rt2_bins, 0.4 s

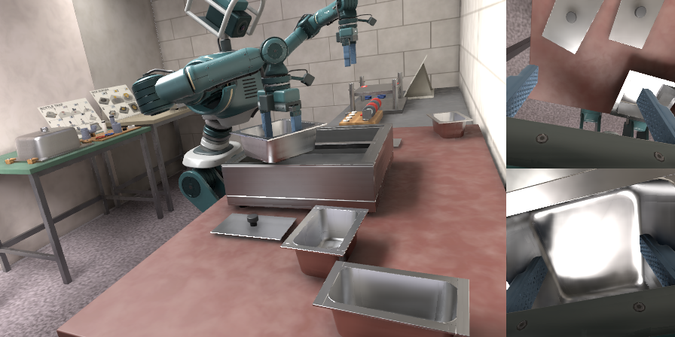R 365 -418 171, -1 -1 -100, 85 -53 -1, 103. L 421 231 298, 0 0 -100, 0 -100 0, 110. Base. Camera 698 -1274 383, -43 86 -29, 90 40 -14

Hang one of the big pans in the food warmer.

0 147 211 128 129 128 191 4 128 128 128 128 128 128 0 128 128 128
